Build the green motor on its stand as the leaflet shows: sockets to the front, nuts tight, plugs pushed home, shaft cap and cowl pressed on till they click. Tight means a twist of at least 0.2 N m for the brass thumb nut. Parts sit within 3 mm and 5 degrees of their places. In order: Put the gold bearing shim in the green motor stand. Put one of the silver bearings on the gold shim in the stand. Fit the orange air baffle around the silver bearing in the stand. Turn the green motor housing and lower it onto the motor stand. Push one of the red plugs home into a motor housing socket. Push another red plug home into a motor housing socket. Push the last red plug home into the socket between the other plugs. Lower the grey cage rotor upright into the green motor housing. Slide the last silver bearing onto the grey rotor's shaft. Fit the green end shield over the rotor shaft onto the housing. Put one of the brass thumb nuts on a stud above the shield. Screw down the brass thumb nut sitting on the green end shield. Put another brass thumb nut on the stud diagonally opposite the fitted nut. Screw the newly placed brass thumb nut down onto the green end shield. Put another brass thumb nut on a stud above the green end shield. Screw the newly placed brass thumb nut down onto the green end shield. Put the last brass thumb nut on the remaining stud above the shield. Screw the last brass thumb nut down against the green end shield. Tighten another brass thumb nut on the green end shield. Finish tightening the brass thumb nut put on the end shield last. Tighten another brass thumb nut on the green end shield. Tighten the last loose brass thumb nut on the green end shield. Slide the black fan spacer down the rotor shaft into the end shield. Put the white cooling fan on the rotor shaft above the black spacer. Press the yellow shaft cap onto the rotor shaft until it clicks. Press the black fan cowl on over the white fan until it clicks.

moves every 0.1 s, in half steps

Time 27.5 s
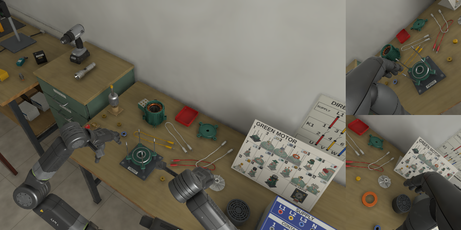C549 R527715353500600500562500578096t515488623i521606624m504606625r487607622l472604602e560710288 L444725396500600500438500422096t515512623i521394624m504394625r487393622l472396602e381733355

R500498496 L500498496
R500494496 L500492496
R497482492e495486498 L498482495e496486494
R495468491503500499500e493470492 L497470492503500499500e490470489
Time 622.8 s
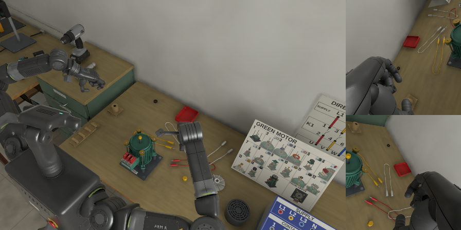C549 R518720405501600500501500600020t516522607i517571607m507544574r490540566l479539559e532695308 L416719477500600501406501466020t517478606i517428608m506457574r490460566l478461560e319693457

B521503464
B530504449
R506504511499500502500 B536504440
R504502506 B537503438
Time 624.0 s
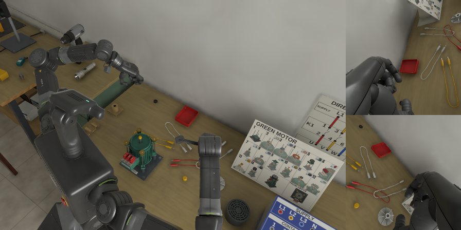C549 R539719392500600500527500596020t516522607i517571607m507544574r490540566l479539559e527695295 L460719488501600501400501492020t517478606i517428608m506457574r490460566l478461560e361693495

hold
hold
hold
hold
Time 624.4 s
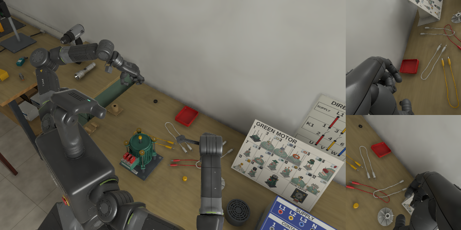C549 R540720393500600500527500596020t516522607i517571607m507544574r490540566l479539559e527695295 L461720489501600501400501492020t517478606i517428608m506457574r490460566l478461560e362693495

L507518514498494499500t500501500i500499500
L516542532496486500500
L522564549494480499500
L527574556494476499500
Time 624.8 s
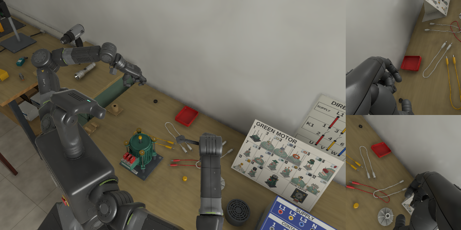C549 R540720392500600500527500596020t516522607i517571607m507544574r490540566l479539559e527695295 L463727494501600498401500484021t517478606i517427608m506457574r490460566l478461560e363695496

L527578561495474498500
L528578559495474498500e520512509
L527580561495474498500e525508509
L529582562495474498500
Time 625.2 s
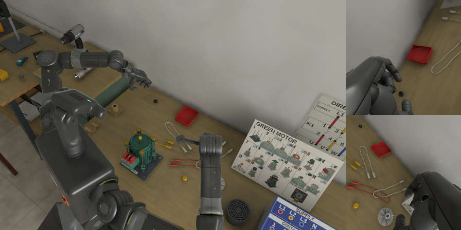C549 R540720393500600500527500596020t516522607i517571607m507544574r490540566l479539559e527695295 L469744507502600493406500466022t517478606i517427608m506457574r490460566l478461560e367698499

L528580559495474496500
L527580561495472496500
L529580562495472496500
L529580562495472496500e550516512
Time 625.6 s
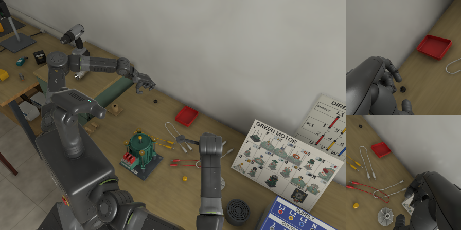C549 R540720393500600500527500596020t516522607i517571607m507544574r490540566l479539559e527695295 L475761520506599490414500448022t517478606i517427608m506457574r490460566l478461560e374702501

L528580559495474496500e552516511
L528580559495474496500
L528580559496474494500
L527580561496472494500
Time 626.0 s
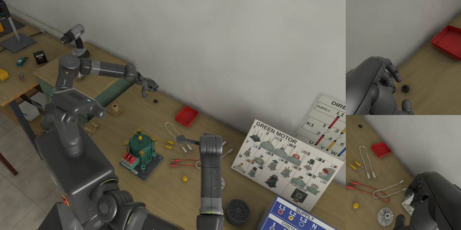C549 R540720393500600500527500596020t516522607i517571607m507544574r490540566l479539559e527695295 L482778532511599487425500434022t517478606i517427608m506457574r490460566l478461560e385707503

L528578559496472494500
L527574556496474494500e564538500
L522560547498478495500
L518544537500484496500
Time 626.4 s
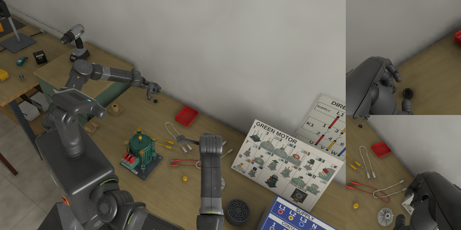C549 R540720393500600500527500596020t516522607i517571607m507544574r490540566l479539559e527695295 L487794544516598486438499421022t517478606i517427608m506457574r490460566l478461560e397715504

L511522520
L502506505501496498500
hold
hold
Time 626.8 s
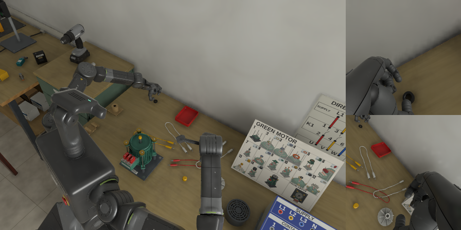C549 R540720393500600500527500596020t516522607i517571607m507544574r490540566l479539559e527695295 L488797546518597487442500419022t517478606i517427608m506457574r490460566l478461560e400717503

hold
hold
L500498500
L499498502
hold
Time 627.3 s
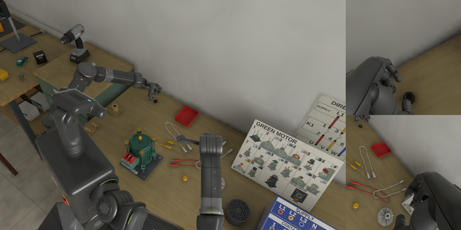C549 R540720393500600500527500596020t516522607i517571607m507544574r490540566l479539559e527695295 L488797547518597487442500419022t517478606i517427608m506457574r490460566l478461560e400717503

hold
hold
L496518500
L494540504
L495550502
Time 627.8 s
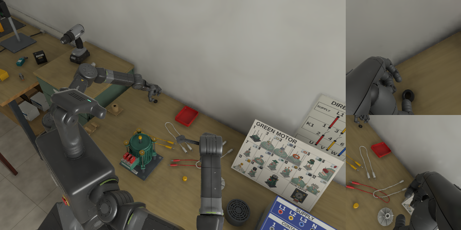C549 R540720393500600500527500596020t516522607i517571607m507544574r490540566l479539559e527695295 L488802547518597487442500419022t517478606i517427608m506457574r490460566l478461560e401720503

L498542499
L498524499
hold
hold
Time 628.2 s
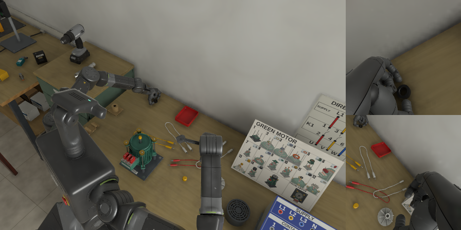C549 R540720393500600500527500596020t516522607i517571607m507544574r490540566l479539559e527695295 L488808547518597487442500419022t517478606i517427608m506457574r490460566l478461560e403724503

hold
L498498499
L498500499
L498502499
L499504497
